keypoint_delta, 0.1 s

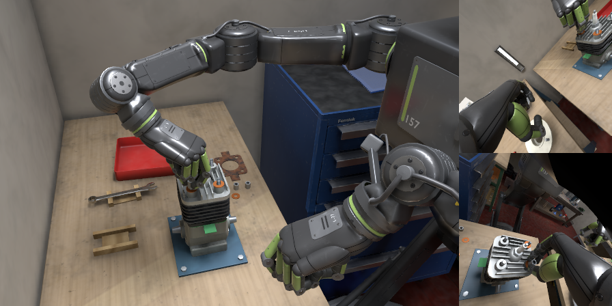R -77 499 621, 8 100 -1, 97 -8 -22, 3, tips 16 36 124, 25 52 126, 7 56 125, -10 43 56, -22 42 51. L 100 473 368, 0 100 -1, 100 0 -1, 18, tips 17 -23 106, 17 -70 108, 6 -44 74, -10 -40 66, -21 -39 60. Base. Camera 706, 0 57 82, 100 0 0

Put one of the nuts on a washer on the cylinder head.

R507501501495499504482501494t502513495i497493497m500495497r500499500l500500500 L500500501505500499496500499t500501500i500500500m500500500l500500500 B500500500
